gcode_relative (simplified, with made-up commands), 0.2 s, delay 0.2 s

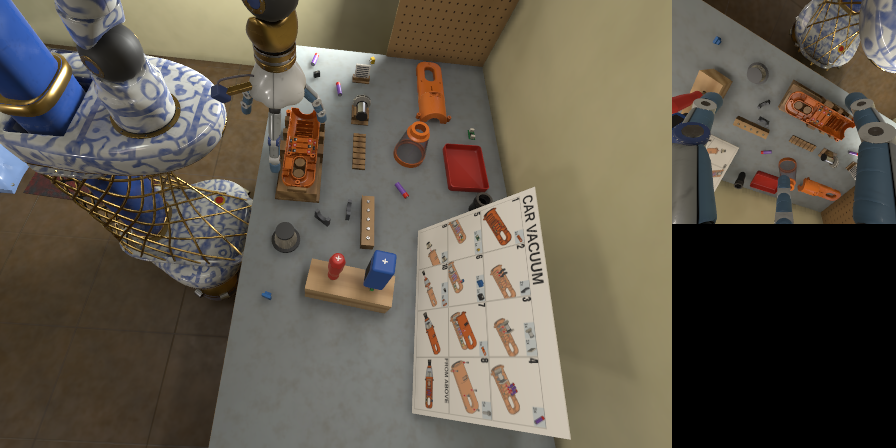R 417 -152 1078, 0 0 -100, 0 100 0, 142, tips 0 -82 147, 71 41 147, -71 41 147. Base. Camera 503 -582 1582, 5 44 -90, 99 6 8

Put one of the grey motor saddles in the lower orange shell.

M100 (base) 6.3 -6.2 0.3
